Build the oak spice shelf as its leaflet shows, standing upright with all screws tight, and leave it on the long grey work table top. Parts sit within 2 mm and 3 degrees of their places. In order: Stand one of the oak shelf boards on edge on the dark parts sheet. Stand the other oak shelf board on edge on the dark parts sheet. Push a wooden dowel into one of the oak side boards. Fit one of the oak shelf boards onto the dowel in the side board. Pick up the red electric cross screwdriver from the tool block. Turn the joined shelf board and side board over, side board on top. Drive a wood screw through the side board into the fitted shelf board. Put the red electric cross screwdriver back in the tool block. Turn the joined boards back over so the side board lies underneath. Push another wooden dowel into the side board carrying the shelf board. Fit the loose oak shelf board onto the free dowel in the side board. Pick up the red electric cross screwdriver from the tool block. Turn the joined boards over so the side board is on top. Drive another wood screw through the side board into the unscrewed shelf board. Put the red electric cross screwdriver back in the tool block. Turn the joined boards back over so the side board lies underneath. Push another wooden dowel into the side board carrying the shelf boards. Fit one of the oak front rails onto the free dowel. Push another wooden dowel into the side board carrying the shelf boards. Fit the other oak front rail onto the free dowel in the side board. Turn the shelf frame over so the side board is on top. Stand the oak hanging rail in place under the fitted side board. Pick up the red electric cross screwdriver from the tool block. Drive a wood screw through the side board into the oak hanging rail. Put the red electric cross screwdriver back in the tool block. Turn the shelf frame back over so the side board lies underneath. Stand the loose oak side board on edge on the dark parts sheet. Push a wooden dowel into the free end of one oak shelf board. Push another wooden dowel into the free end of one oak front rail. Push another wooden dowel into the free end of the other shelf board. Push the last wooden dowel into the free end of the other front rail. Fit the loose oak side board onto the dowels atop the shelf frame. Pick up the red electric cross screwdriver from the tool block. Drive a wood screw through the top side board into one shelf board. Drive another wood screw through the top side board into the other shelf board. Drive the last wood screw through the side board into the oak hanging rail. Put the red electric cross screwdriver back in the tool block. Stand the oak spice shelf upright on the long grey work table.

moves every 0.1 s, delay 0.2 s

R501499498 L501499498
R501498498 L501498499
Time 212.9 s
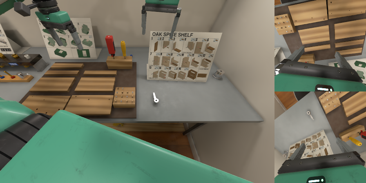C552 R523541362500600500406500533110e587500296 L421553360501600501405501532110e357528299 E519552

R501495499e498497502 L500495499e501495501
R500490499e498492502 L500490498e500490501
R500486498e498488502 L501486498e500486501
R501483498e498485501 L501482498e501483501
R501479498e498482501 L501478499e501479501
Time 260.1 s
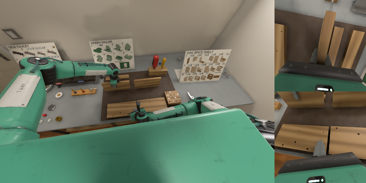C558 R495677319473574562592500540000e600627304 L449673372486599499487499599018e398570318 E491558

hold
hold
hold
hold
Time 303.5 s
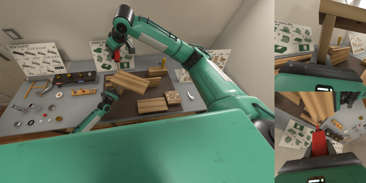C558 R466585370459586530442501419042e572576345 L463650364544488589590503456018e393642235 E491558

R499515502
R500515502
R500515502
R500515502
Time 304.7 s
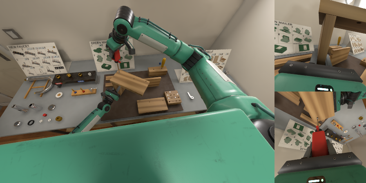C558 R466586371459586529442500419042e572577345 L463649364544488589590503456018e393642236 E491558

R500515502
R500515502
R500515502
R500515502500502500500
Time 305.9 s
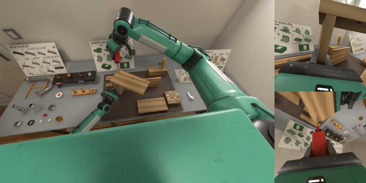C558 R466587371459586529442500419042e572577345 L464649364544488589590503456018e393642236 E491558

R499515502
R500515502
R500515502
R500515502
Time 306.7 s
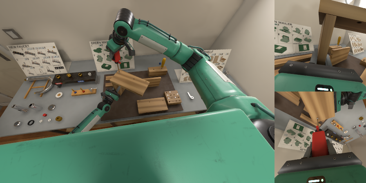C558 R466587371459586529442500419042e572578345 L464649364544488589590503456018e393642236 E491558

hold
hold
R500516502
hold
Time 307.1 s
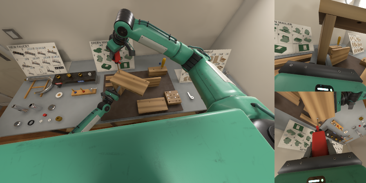C558 R466588371459586529442500418042e572578345 L464649364544488589590503456018e393642236 E491558

hold
R499516502
hold
R500516502
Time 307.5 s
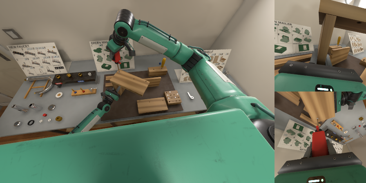C558 R466588371459586529442500418042e572578345 L464649364544488589590503456018e393642236 E491558

R500517502
hold
hold
R500517502
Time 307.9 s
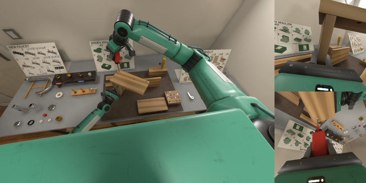C558 R466588371459586529442500418042e572578345 L464649364544488589590503456018e393642236 E491558

hold
R500517502
hold
R500518502
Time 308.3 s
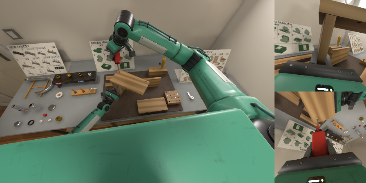C558 R466588371459586530442500418042e573578345 L464649364544488589590503456018e392642236 E491558

hold
hold
hold
hold
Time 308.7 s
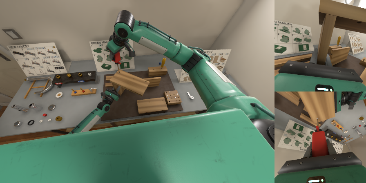C558 R466588371459586530442500419042e573579345 L464649364544488589590503456018e392642236 E491558

R499519502
hold
hold
hold
R500520502
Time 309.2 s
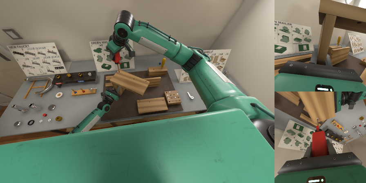C558 R466588371459586530442501419042e572579345 L464649364544488589590503456018e393642236 E491558

hold
hold
R499521502
hold
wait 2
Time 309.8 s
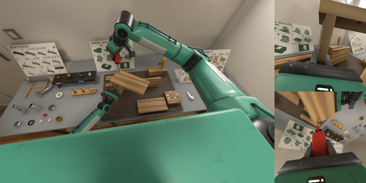C558 R466589371459586530442501419042e572579345 L464649364544488589590503456018e393642236 E491558

R500522502
hold
hold
hold
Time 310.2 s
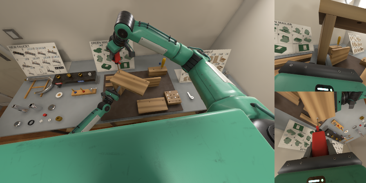C558 R465589371458586531442501419042e572579345 L464650364544488589590503456018e393642236 E491558

hold
hold
R500521502
hold
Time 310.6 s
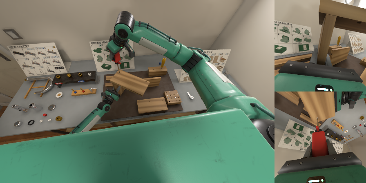C558 R466589371458586531441500419042e573579345 L464649364544488589590504456018e393642236 E491558

hold
R500517502
R500513501
R501505501
R501497500
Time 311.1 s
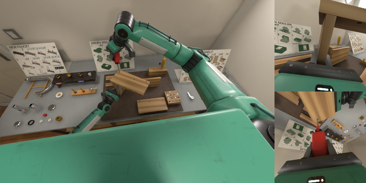C558 R466589371458586530441500419042e573579345 L464649364544488589590504456018e393642236 E491558

R502486500e498488503
R506477500500502499500
R517484507500505499500
R527500517500508500500
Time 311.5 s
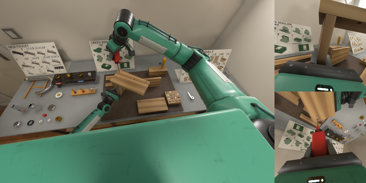C558 R466587370459586530441499420042e573577344 L464649363544488589590503456018e393642234 E491558

R537515526500512500500
R543523530500514500500
R546526531500514500500
R546526531500514500500 L500497499
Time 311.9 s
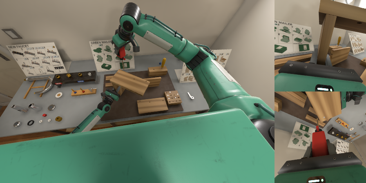C558 R476586377463587534432500427042e579576343 L464649363544488589590503456018e394642234 E491558

R545525531501515500500e528509489 L500487499
R545525531501515500500e526508489 L500475499500499500500
R545525530500515500500e522509489 L502470499502498506500
R546525529500515500500e519509489 L504473499503497513500
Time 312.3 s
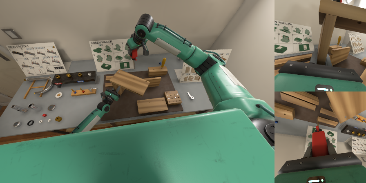C558 R495597391471587541418500443042e592581338 L463648362544489589590504456018e394643232 E491558

R545525530500514500500e516508490 L504478500504495518500
R545526530500514500500e514507491 L503483500504495519500e550515488
R545526530500515500500e511507492 L502485500503495520500e546511493
R544525530501514499500e508506493 L503484500503496521500e539507499
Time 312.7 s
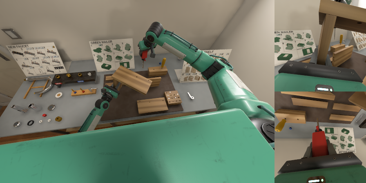C558 R514609405481587546408499462042e602585334 L464638363541496591589524461018e410649225 E491558

R543525530501512499500e506505495 L504485500502496521500e534505503
R540524527501510500500 L504485500502497521500e527503506
R526520517500506500500 L505484500502498521500
R511516506 L506484500502498521500
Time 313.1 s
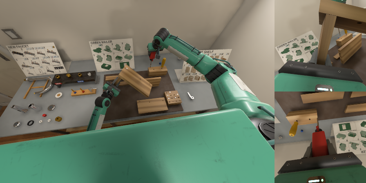C558 R533621419491587549402500481042e606588330 L465633363534507594577556468018e428653223 E491558

R500511499 L506484500501499521500
R498506498 L506484500501500521500
L506484500501501522500
L507484500501501522500e499500519
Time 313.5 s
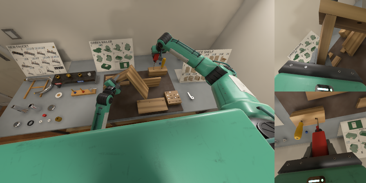C558 R540629424493587549401500487042e607590328 L467628364527517595553580471018e436653226 E491558

R499498498 L507484500501501521500e496499520
L507484500502501521500e494499521
L506484500502502522500e493498522
L506484500501503522500e492497524
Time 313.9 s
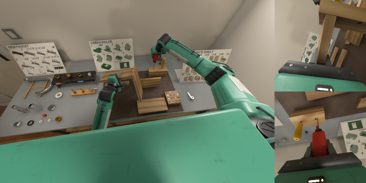C558 R540630424493587549401500486042e607590328 L471622365520525595520594471018e436653234 E491558

L505484500501503522500e490496525
L505486500502503522500e489496524
L505489499503503523500e488496521
L505492499502503523500e487495519
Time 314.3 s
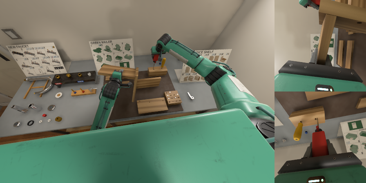C558 R540630424493587549401500486042e607590328 L474616366513530595484595472018e433652244 E491558

L504498499502504523500e486495516
L503502500503504522500e485495513
L502508499503503523500
L501513498503503523500
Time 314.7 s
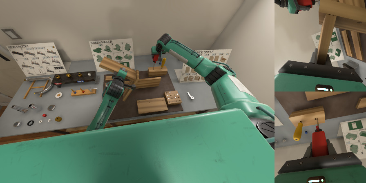C558 R540630424493587549401500486042e607590328 L476614366506531595450583477018e427650251 E491558

L500518498503503523500e483497503
L499522498503502524500e483497501
L498527498503502524500e485497499
L498531498503501524500e488498497
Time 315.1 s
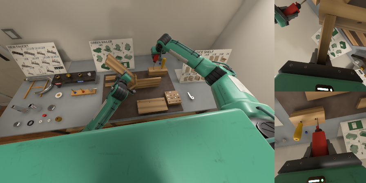C558 R540630424493587549401500486042e607590328 L477620367500527596423561483018e420648253 E491558

L498535498504501524500e490499496
L498537498504500524500e494500496
L498539497504499523500e497500496
L498538497504499520500e500501498
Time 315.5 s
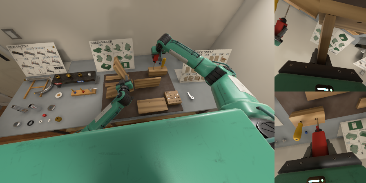C558 R540630424493587549401500486042e607590328 L477634367493520598406531487018e415647251 E491558

L498532498503499513500e501501498
L499525498501499507500e502501499
L500517498
L500513497
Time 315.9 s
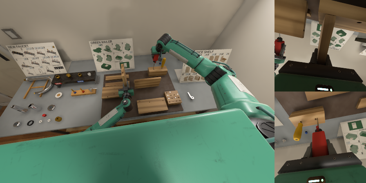C558 R540630424493587549401500486042e607590328 L476651367487512598401504486018e415648249 E491558

L499508498
L499505498
L499503499
L498502499
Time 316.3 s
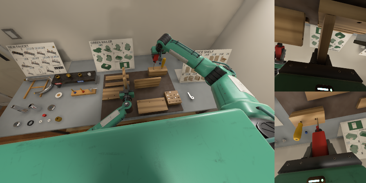C558 R540630424493587549401500486042e607590328 L476658367486512598401502486018e416648249 E491558

R499498498 L498502499
hold
hold
hold
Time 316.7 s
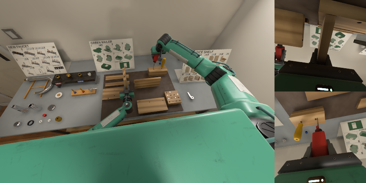C558 R540630424493587549401500486042e606590329 L476658367486511598401501486018e416648249 E491558

hold
hold
R497497499
hold
hold
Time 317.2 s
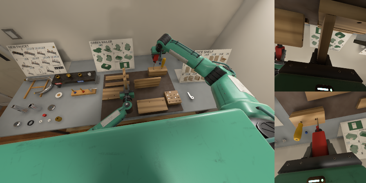C558 R540630424493587549401500486042e606590329 L476658367486511598401501486018e416648249 E491558

hold
R501499500501500500500
R503500501502500500500
R505502503502500500500
